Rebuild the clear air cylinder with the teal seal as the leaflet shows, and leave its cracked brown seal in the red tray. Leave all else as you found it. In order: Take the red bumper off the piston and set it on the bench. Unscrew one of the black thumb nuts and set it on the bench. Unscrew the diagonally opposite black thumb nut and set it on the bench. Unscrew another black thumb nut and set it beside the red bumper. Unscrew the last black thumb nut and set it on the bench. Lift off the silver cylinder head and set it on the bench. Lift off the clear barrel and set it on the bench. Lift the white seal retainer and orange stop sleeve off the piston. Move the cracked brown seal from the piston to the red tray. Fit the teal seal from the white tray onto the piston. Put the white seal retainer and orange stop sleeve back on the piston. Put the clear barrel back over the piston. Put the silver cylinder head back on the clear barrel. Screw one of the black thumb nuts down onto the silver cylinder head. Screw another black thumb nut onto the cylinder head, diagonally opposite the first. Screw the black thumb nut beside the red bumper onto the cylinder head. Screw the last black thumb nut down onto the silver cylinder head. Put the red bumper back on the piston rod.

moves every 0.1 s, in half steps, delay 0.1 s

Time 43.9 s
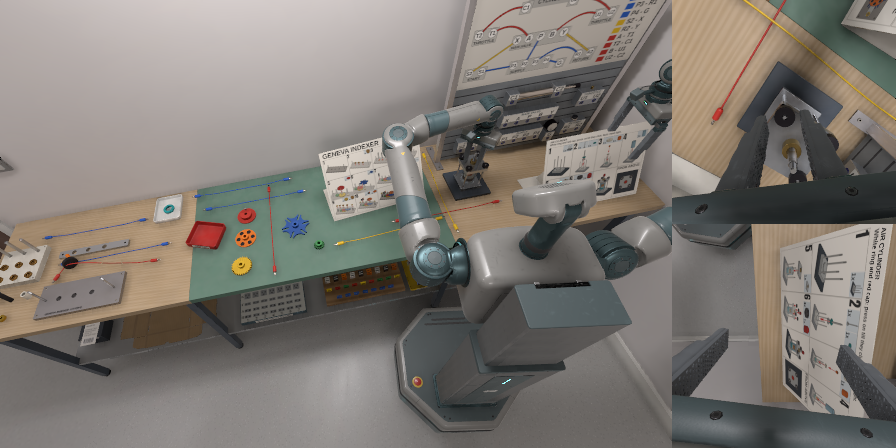C555 R721717469500600500497500600128e758674396 L612760493500600500420500560038e531698465

L496538497
hold
hold
hold
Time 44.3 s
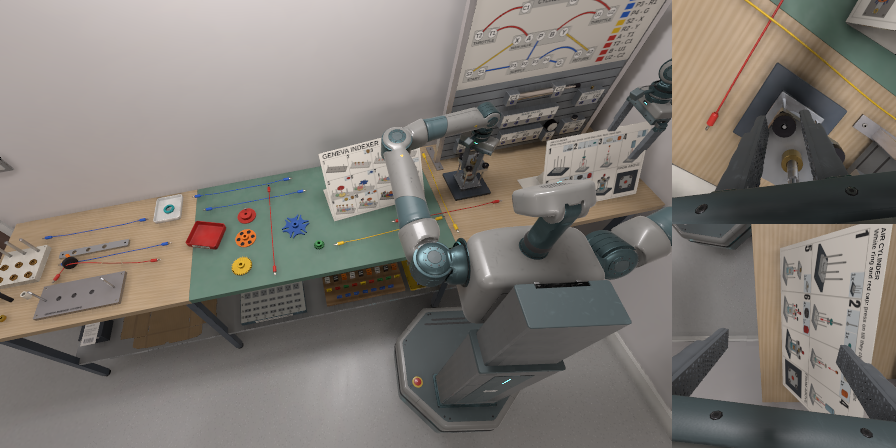C555 R721717469500600500497500600128e758674396 L611765493500600500420500560038e531702466

hold
L498496498
L498492498
hold
L498492498
L498494498
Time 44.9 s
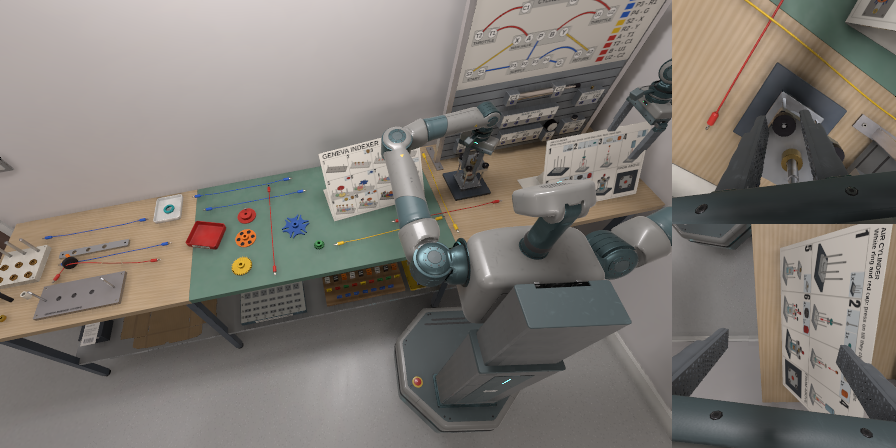C555 R721717469500600500497500600128e758674396 L611765493500600500420500560038e531702465

L498496498500500500462
hold
hold
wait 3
L498498498500454500500
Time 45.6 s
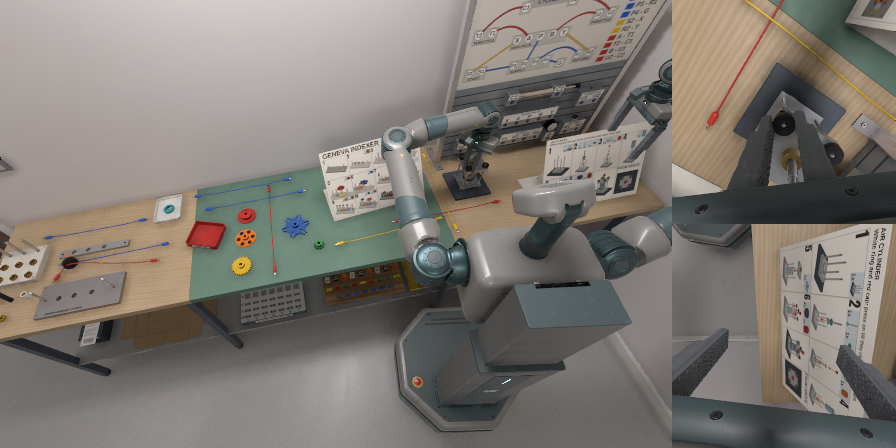C555 R721717469500600500497500600128e758674396 L611765493500600500420500560025e531702465

L498498498500410500500
L498498498500374500500
L498498498500362500500
L498498498500358500500e505480497
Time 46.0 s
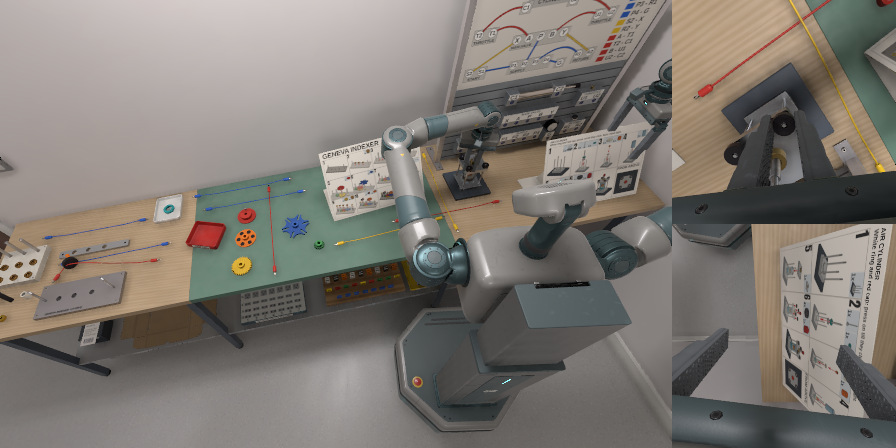C555 R721717469500600500497500600128e758674396 L611765493500600500401500515025e531701465

L498498498500356500500
L498498498500356500500
L498498498500356500500
L498498498500356500500
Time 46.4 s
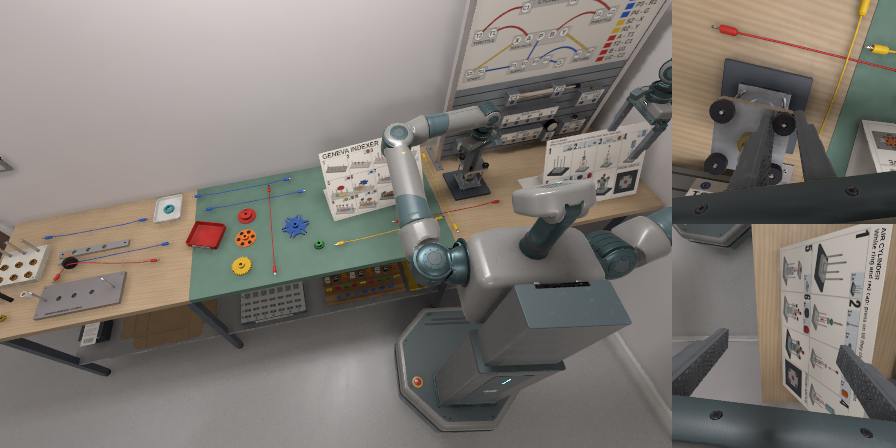C555 R721717469500600500497500600128e758674396 L611764493500600500421500439025e531697465

L498498498500356500500
L498498498500356500500e507474495
L498498498500356500500
L498498498500356500500
